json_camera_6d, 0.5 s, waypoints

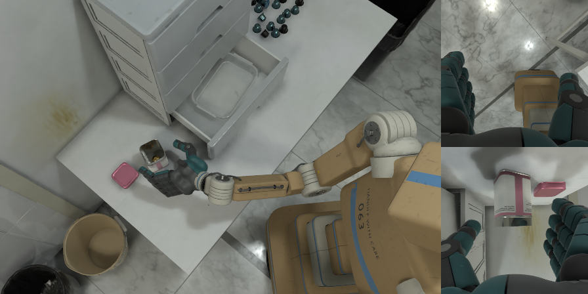R -186 50 1412, -71 -29 65, -58 76 -30, 121, tips 0 -75 181, 43 72 184, 14 72 184, -14 72 184, -43 72 184. L -136 581 1230, 0 32 95, -9 -94 32, 156, tips 0 97 180, 43 -93 183, 14 -93 183, -14 -93 183, -43 -93 183. Camera 1477, 0 -32 -95
{"right": {"position": [-0.186, 0.050, 1.412], "rotation": [0.401, 0.588, 0.703, -0.584, 0.755, -0.298], "gripper": 0.121, "thumb": [0.000, -0.075, 0.181], "index": [0.043, 0.072, 0.184], "middle": [0.014, 0.072, 0.184], "ring": [-0.014, 0.072, 0.184], "little": [-0.043, 0.072, 0.184]}, "left": {"position": [-0.136, 0.581, 1.230], "rotation": [-0.996, 0.090, -0.027, -0.094, -0.944, 0.317], "gripper": 0.156, "thumb": [0.000, 0.097, 0.180], "index": [0.043, -0.093, 0.183], "middle": [0.014, -0.093, 0.183], "ring": [-0.014, -0.093, 0.183], "little": [-0.043, -0.093, 0.183]}}

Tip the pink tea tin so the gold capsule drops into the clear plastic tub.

{"right": {"position": [-0.207, 0.040, 1.437], "rotation": [0.358, 0.577, 0.734, -0.616, 0.736, -0.279], "gripper": 0.098, "thumb": [0.000, -0.063, 0.181], "index": [0.043, 0.059, 0.184], "middle": [0.014, 0.059, 0.184], "ring": [-0.014, 0.059, 0.184], "little": [-0.043, 0.059, 0.184]}, "left": {"position": [-0.136, 0.581, 1.230], "rotation": [-0.996, 0.089, -0.029, -0.094, -0.944, 0.317], "gripper": 0.156, "thumb": [0.000, 0.097, 0.180], "index": [0.043, -0.093, 0.183], "middle": [0.014, -0.093, 0.183], "ring": [-0.014, -0.093, 0.183], "little": [-0.043, -0.093, 0.183]}}
